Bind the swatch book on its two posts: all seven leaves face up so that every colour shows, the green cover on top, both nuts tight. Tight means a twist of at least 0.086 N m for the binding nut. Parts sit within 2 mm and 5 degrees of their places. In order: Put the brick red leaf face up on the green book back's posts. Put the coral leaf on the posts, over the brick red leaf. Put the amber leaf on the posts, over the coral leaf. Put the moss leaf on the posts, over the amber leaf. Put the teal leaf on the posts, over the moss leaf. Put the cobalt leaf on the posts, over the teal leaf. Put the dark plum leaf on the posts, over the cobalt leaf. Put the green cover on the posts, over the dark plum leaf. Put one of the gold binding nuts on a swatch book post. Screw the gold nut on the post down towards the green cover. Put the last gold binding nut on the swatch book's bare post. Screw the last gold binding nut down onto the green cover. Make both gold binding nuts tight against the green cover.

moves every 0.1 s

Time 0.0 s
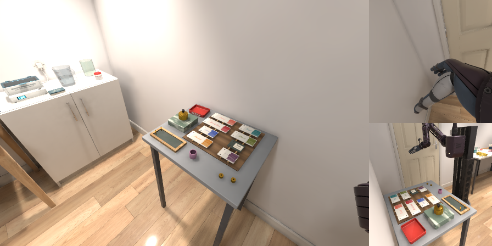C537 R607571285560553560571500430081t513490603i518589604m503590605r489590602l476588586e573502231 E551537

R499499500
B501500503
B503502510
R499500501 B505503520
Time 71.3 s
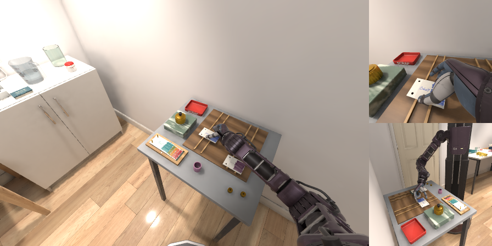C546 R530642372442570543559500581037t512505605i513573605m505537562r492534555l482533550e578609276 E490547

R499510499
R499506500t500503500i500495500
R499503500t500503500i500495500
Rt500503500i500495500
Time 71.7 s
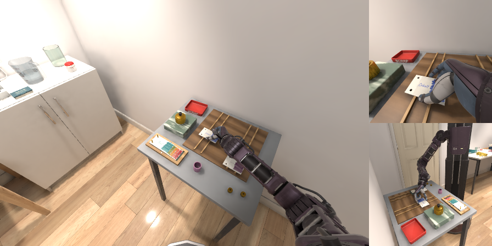C546 R530645372442569543559499580032t513508605i513568605m505537562r492534555l482533550e576611276 E490547

Rt500503500i500495500
Rt500504500i500495500
Ri500495500
Rt500504500i500499500
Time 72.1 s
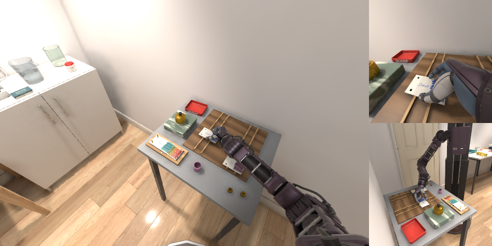C546 R530645372442569543560499580027t514511605i513564606m505537562r492534555l482533550e576611276 E490547

Rt499504500
Rt499500500i500498500
Rt499505499i500493499m500500499
Rt500509499i501488498m500500497r500500498l500500498
Rt500512498i501486497
Rm500500497r500500497
Rm500500497l500500498
Rr500500498
Rm500500497r500500498l501500498
R499499499
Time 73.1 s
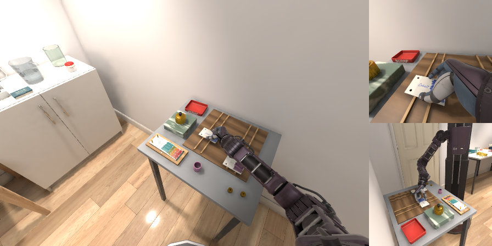C546 R530645372442569543560499580026t514511605i513564606m505537557r492533552l482533546e576611276 E490547

R499492499m500500497r500500498l500501498
R498483498t500511499i501488498r500500498l500500498
R491477492t500507500i501492499m500500498
R482477484499499500500t499506500i500493499r500501499l500501499e504497500
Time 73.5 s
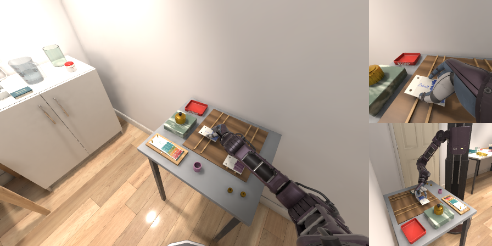C546 R530640371443569543560499580027t513511605i513563606m505537554r492533550l482534545e577610276 E490547

R472485476499499499500m500500501l500501500e497504497
R465494470t500507499r499502500e489511493
R461499468499499499500t500508499i501492499
R460500470t500507499i501493499
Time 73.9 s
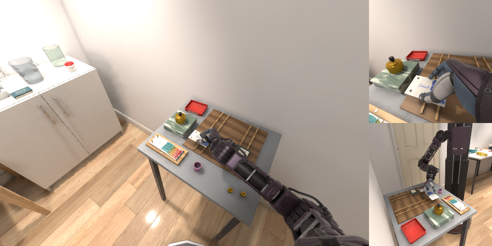C546 R515635359443571541559500581027t513510605i512563605m505537555r491535549l482535544e574613273 E490547

R457500476499499499500t500506499i501494499
R454501484l500499501e466515503
R452501495m500500501e461512510
R453502504r500500501e458508513
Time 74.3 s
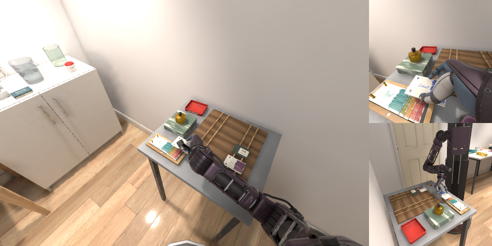C546 R496635352443572540558500581027t512510604i513563605m505537555r491535549l482534545e559620274 E490547

R457501507e460504513
R464500507e467501512
R474500505
R483500504
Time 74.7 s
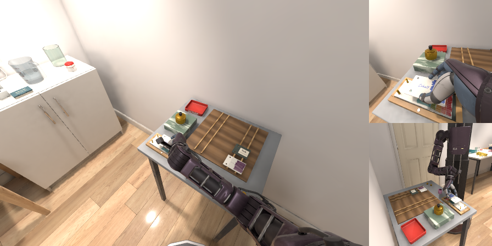C546 R482636355443572540558500581027t512510604i513563605m505537556r491535550l482534545e546621279 E490547

R491500501
hold
hold
R500500500
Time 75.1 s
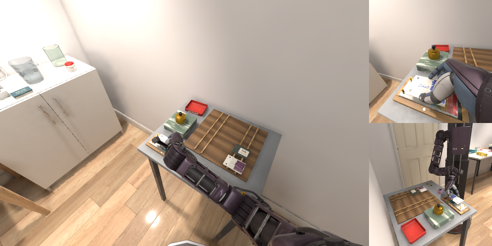C546 R479636356443572540558500581027t512510604i513563605m505537556r491535550l482534545e543621280 E490547

R499500501
R494501503500501500500
R490501505
R487502507500501500500
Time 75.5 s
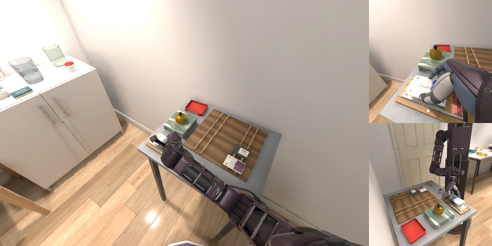C546 R477636357443572541559500581027t512510604i513563605m505537556r491535550l482534545e541621280 E490547

R487503508500501500500
R490502506501501501500
R494501503
R497501501500500500500
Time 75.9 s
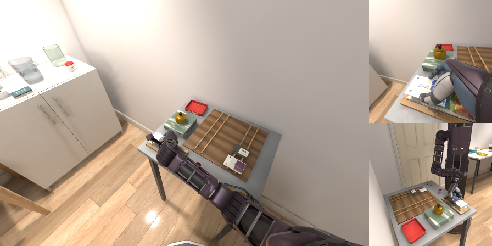C546 R473638360443571542560500580027t512510604i513563605m505537556r491535550l482534545e536620282 E490547

R498502500
R499503499
R500504499
R500504499
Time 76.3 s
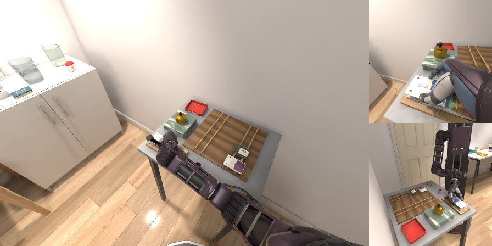C546 R472639360443571542559500580027t512510604i513563605m505537556r491535550l482534545e536620282 E490547

R500504499
hold
hold
hold
R499501500
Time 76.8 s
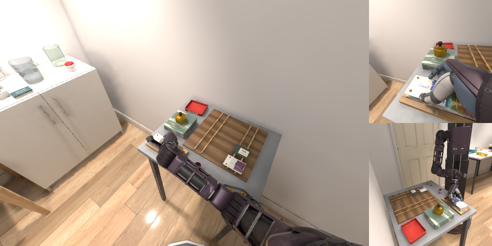C546 R473640360443571542560500580027t512510604i513563605m505537556r491535550l482534545e536621281 E490547

R499504500
R499505500
R499504500500500499500
R500503499
